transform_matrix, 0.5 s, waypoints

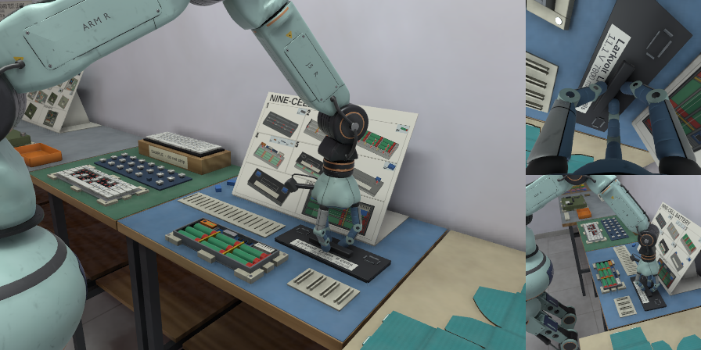R 489 -252 24, -1 0 -100, 100 1 -1, 24, tips 0 -19 148, 17 11 148, -17 11 148. Base. Camera -168 -658 442, 69 63 -34, 68 -73 2
matrix: -0.009 1.000 -0.008 0.489 1.000 0.009 -0.002 -0.252 -0.002 -0.008 -1.000 0.024; gripper: 0.024; thumb: 0.000 -0.019 0.148; index: 0.017 0.011 0.148; middle: -0.017 0.011 0.148
base: 0.000 0.000 0.000

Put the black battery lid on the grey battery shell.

matrix: -0.009 1.000 -0.008 0.489 1.000 0.009 -0.002 -0.251 -0.002 -0.008 -1.000 0.034; gripper: 0.007; thumb: 0.000 -0.011 0.144; index: 0.009 0.004 0.143; middle: -0.009 0.005 0.144
